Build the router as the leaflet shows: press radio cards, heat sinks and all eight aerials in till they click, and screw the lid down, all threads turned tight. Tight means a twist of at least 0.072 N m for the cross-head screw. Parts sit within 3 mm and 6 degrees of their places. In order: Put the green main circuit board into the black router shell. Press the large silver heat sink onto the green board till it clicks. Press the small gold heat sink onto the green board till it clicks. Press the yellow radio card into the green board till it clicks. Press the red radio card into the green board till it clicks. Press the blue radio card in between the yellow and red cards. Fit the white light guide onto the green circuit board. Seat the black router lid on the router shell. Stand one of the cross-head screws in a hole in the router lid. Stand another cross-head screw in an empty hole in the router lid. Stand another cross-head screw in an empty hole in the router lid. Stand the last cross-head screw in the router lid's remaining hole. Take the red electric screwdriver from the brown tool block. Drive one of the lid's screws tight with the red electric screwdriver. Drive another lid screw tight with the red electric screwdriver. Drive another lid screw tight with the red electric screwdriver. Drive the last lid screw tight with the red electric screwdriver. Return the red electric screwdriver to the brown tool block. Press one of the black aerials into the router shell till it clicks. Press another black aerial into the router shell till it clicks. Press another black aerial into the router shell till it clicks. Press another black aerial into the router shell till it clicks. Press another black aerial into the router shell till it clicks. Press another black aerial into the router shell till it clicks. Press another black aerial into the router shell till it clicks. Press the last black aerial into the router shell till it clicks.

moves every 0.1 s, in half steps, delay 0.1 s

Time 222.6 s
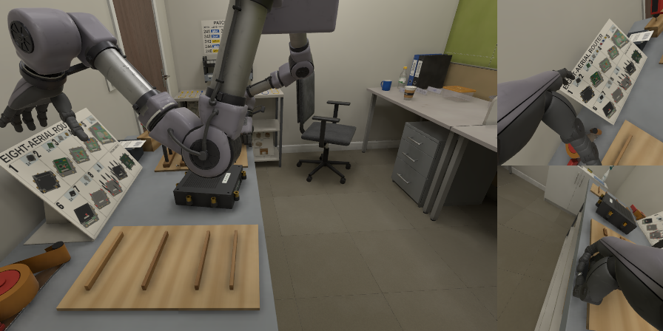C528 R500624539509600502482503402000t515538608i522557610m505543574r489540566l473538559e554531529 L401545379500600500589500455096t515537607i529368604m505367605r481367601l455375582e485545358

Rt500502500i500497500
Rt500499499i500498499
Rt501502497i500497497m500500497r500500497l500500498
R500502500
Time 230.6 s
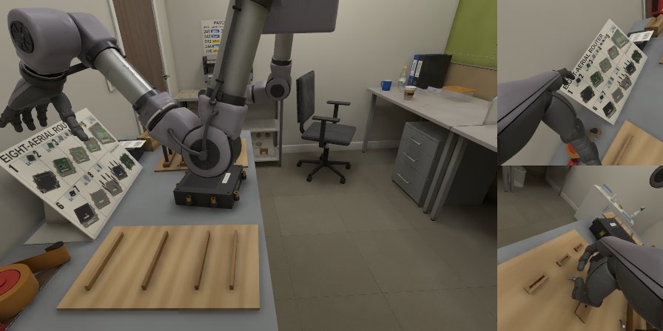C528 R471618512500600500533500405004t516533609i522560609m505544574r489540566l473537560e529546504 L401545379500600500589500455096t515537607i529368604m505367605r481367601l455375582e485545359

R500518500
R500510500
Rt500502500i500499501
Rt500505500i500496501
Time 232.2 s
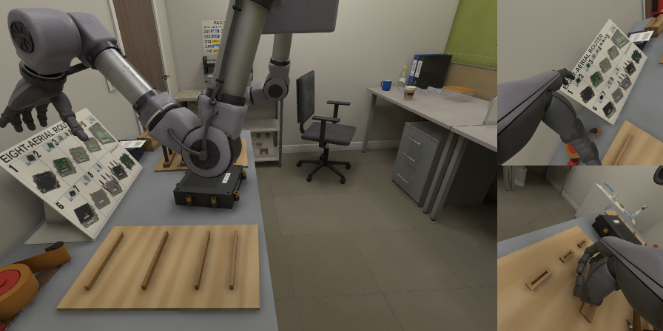C528 R471620512500600500533500406000t515537608i522554609m505544568r489541560l473537555e528546503 L401545379500600500589500455096t515537607i529368604m505367605r481367601l455375582e485545358

R506482488497498505500
R510480471492498512500
R520476448482496525500
R528472426470494536500
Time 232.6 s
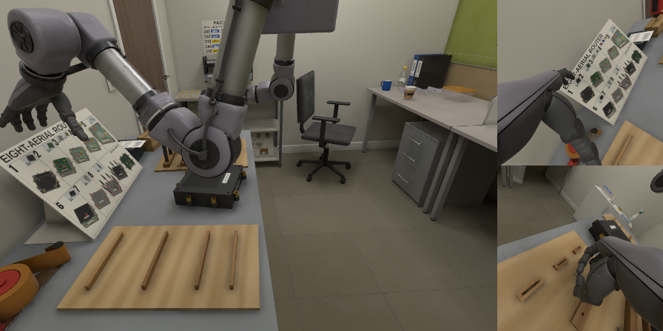C528 R473615505490599493535497406000t515537608i522554609m505544566r488541560l473538554e537546503 L401545379500600500589500455096t515537607i529368604m505367605r481367601l455375582e485545358

R536470413459492545500
R536468405453492553500
R540468396451494551500
R542470395454494545500
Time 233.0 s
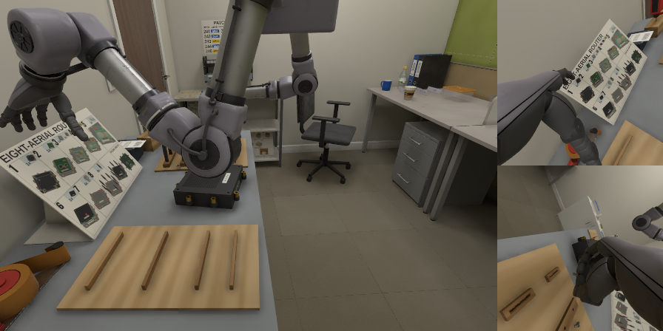C528 R480608483458582462544482412000t515537608i522554609m505544566r488541560l473538553e559541504 L401546379500600500589500455096t515537607i529368604m505367605r481367601l455375582e485545358

R537474396459494538500
R532478403465494530500
R528482414472496522500
R521490437480498516500
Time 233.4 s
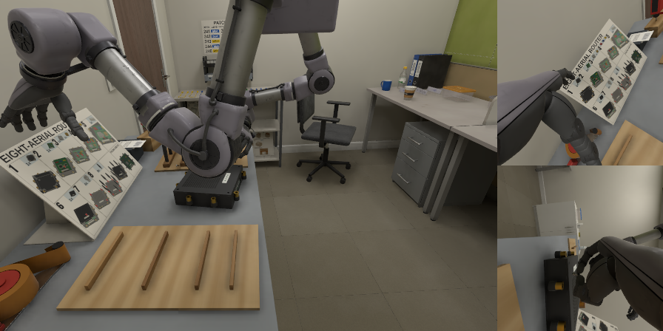C528 R487602462443558442552472420000t515537608i522554609m505544566r488541560l473538553e568540495 L401545379500600500589500455096t515537607i529368604m505367605r481367601l455375582e485545358

R514502463487498510500
R508510484495498504500
R501508494
hold
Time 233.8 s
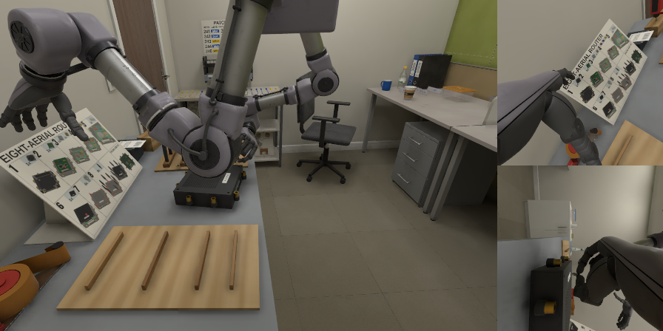C528 R488602456441552438555470422000t515537608i522554609m505544566r488541560l473538553e568540491 L401545379500600500589500455096t515537607i529368604m505367605r481367601l455375582e485545358

hold
hold
R498506501499496506500
R500512503500494510500
R500512503501496507500
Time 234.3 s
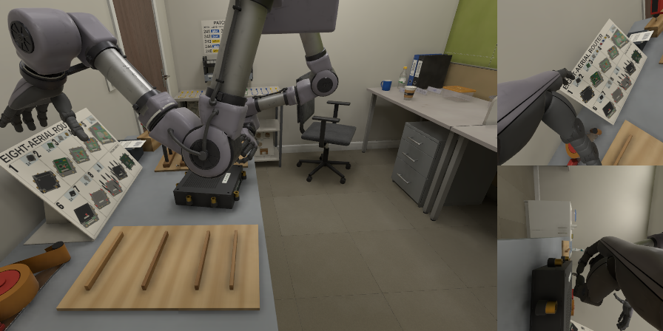C528 R488603456441550437557471423000t515537608i522554609m505544566r488541560l473538553e567541491 L401545379500600500589500455096t515537607i529368604m505367605r481367601l455375582e485545358

R500510500
R499508498
R498506497
R499504498
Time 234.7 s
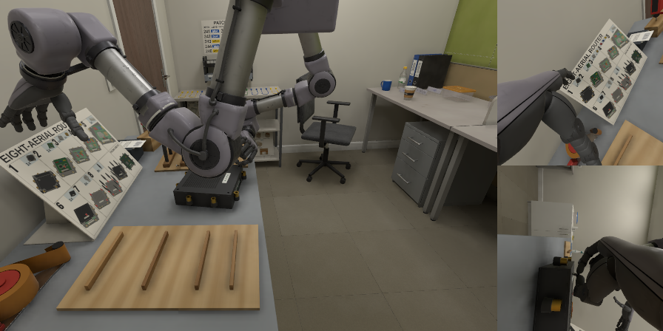C528 R488605456440549437558473424000t515537608i522554609m505544566r488541560l473538553e566542491 L401545379500600500589500455096t515537607i529368604m505367605r481367601l455375582e485545358

R500504500
hold
R501502502
R502502503
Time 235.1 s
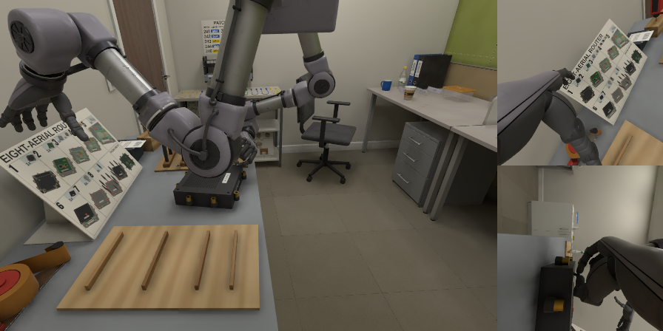C528 R488606456440549437558473424000t515537608i522554609m505544566r488541560l473538553e565542491 L401545379500600500589500455096t515537607i529368604m505367605r481367601l455375582e485545358

R504504505
R507502505
R507500505
hold
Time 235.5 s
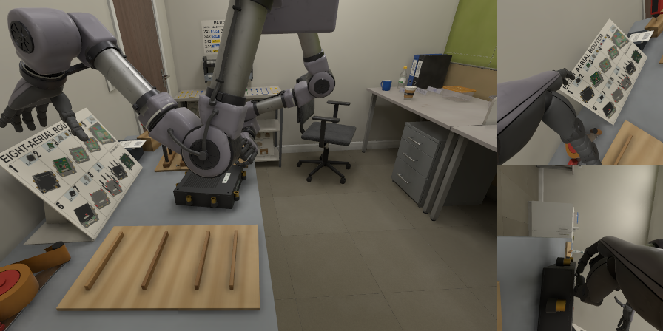C528 R489607457440549437558473424000t515537608i522554609m505544566r488541560l473538553e566541492 L401545379500600500589500455096t515537607i529368604m505367605r481367601l455375582e485545358

R500500500
hold
R499500498
hold
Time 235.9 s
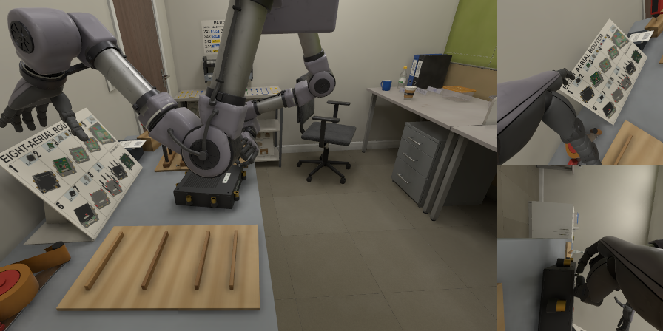C528 R489607457440549437558473424000t515537608i522554610m505544566r488541560l473538553e566541492 L401545379500600500589500455096t515537607i529368604m505367605r481367601l455375582e485545358

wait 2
Rt501502499i500498499
Rt499500500i500499500
Rt500499500i500501500
Rt500499500
Rt500498500i500502500
Rt500498500i500502500
Rt500496500i500505500
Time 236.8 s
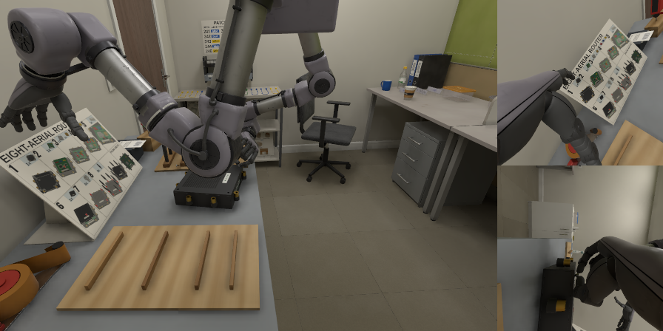C528 R489607457440549437558473424001t515534609i522556610m505544566r488541560l473538553e566542491 L401545379500600500589500455096t515537607i529368604m505367605r481367601l455375582e485545358

Rm500500503r500499503l500499502
Rm500500505r500499504l500499504
Rm500500506r500499505l500499505
R500492500t501500500i500501500m500500505
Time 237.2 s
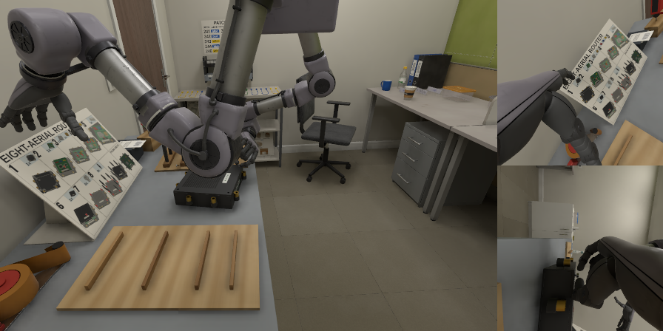C528 R489607457440549437558473424006t515531609i522560610m505544571r489540564l473537557e566542491 L401545379500600500589500455096t515537607i529368604m505367605r481367601l455375582e485545358

R500478500r500500502l500500502
R500462500r500500501
R500452500
R502452499
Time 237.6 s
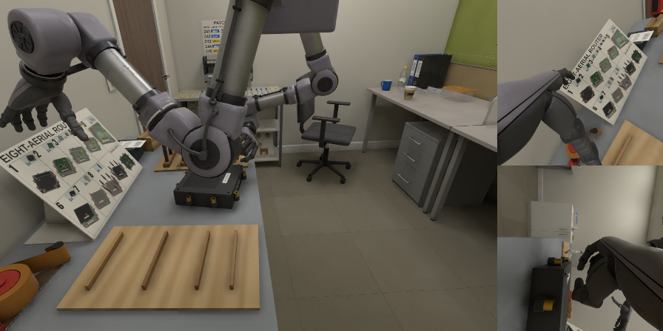C528 R489599457440550437558473424006t516532609i522561610m505544574r489540566l473537559e570539493 L401545379500600500589500455096t515537607i529368604m505367605r481367601l455375582e485545358

R500464500
R500478500
hold
hold
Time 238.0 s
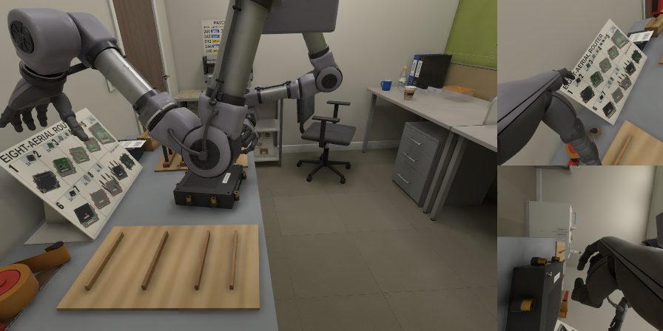C528 R489594457440549437558473424006t516532609i522561610m505544574r489540566l473537559e572538495 L401545379500600500589500455096t515537607i529368604m505367605r481367601l455375582e485545358

hold
B499499502
B497497508
B495493517
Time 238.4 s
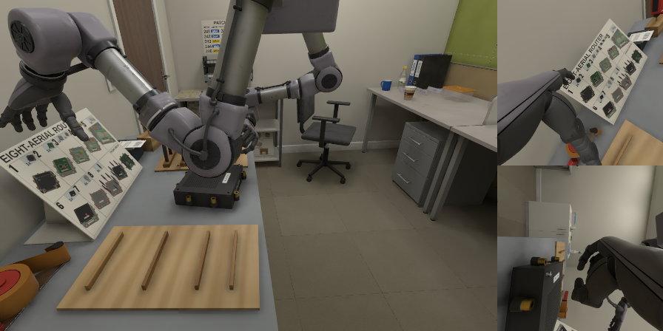C528 R489594457441549436559473424006t516532609i522561610m505544574r489540566l473537559e572538496 L402545378500600500590500456096t515537607i529368604m505367605r481367601l455375582e487545358

B492489526
B489485536
B486482543
B484478551
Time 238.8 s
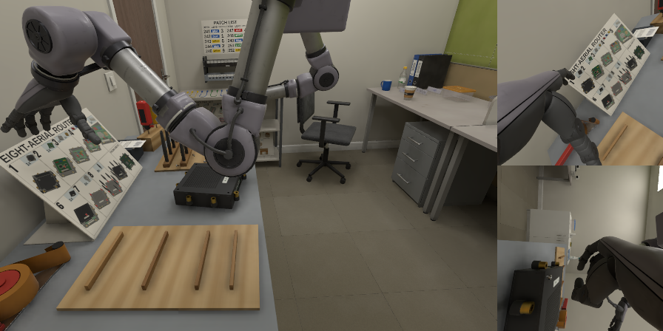C528 R492594458448549430567473431006t516532609i522561610m505544574r489540566l473537559e570538505 L413545370500600500594500465096t515537607i529368604m505367605r481367601l455375582e499545359

B482476557
B481473563
B479470570
B479469572
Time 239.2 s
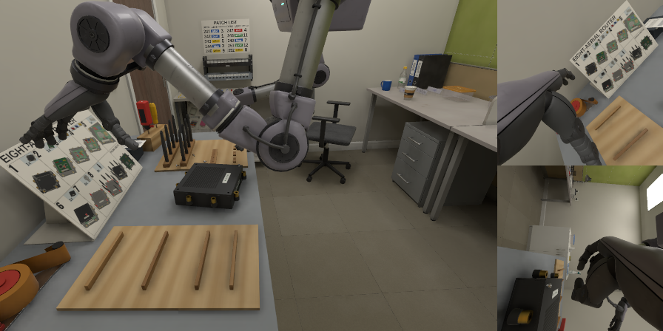C528 R496594460462549422579473445006t516532609i522561610m505544574r489540566l473537559e564538521 L436545359500600500599500484096t515537607i529368604m505367605r481367601l455375582e523545365

B478468576
B476466580
B476466580
B476465580
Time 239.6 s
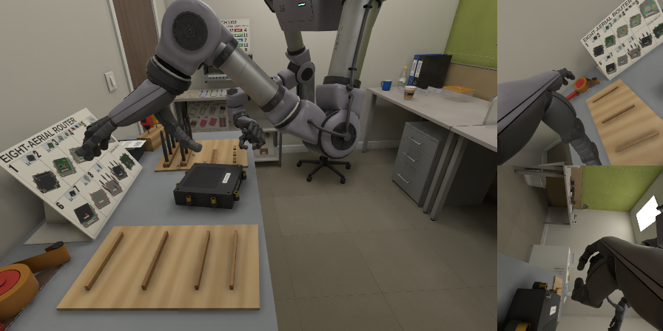C528 R501594464482549415590473465006t516532609i522561610m505544574r489540566l473537559e552538540 L467545351500600500600500508096t515537607i529368604m505367605r481367601l455375582e550545378

B477466579
B478467576
B478468575
B479470570
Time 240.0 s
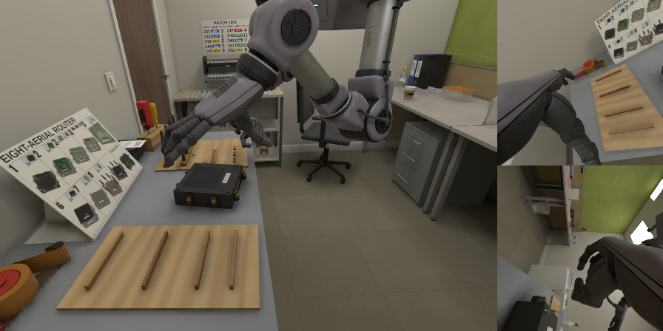C528 R504594469503549413595473488006t516532609i522561610m505544574r489540566l473537559e536538555 L498545352500600500595500532096t515537607i529368604m505367605r481367601l455375582e572545397

B480472566
B481474561
B483478554
B486481547
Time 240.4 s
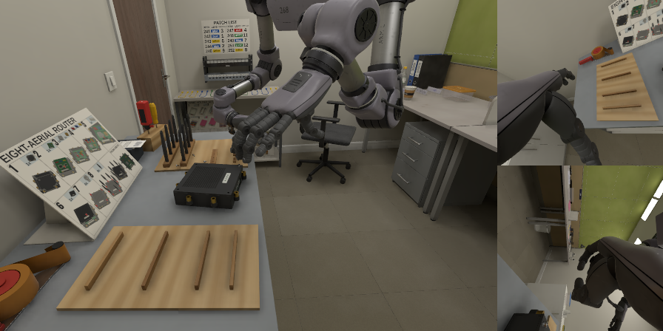C528 R506594474519549415596473506006t516532609i522561610m505544574r489540566l473537559e521538564 L522546357500600500587500549096t515537607i529368604m505367605r481367601l455375582e586545416

B488484539
B491487530
B493491521
B496495512
